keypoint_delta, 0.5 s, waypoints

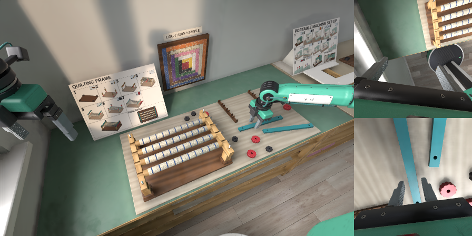R 368 673 547, 0 100 0, 29 0 -96, 38. L -308 283 218, -1 100 0, 100 1 -6, 110. Base. Camera 709, -4 75 67, 100 5 0

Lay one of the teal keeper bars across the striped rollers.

R500512499499501501499501501 L500500500 B500500500
